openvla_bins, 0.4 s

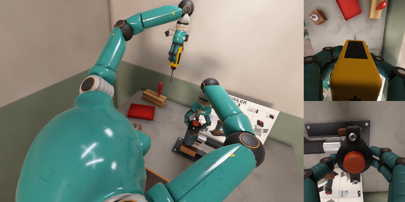R 225 124 755, -9 79 60, -87 -35 33, 53, tips 0 -37 145, 12 34 147, -12 33 147. L 129 -230 793, -10 79 61, 56 -47 69, 36, tips 0 28 145, 12 -25 147, -12 -25 147. Base. Camera 754, 8 -79 -61

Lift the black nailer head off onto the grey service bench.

129 123 124 128 128 128 78 128 130 127 128 126 127 128 125 127 128 128 128 128 128 128 42 128 128 128 128 128 128 128 128 128 128 128 128
